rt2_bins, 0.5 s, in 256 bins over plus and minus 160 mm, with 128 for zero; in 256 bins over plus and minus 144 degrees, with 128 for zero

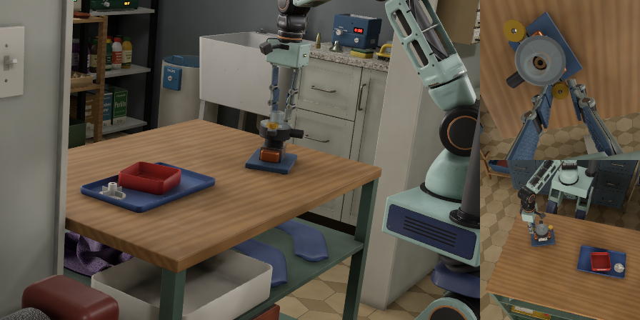R 557 -29 1012, 1 0 -100, 98 17 1, 30. Base. Camera -704 1561 1469, 63 -72 -28, -73 -67 10

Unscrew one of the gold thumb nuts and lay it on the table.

0 128 128 128 128 128 129 230 128 128 128
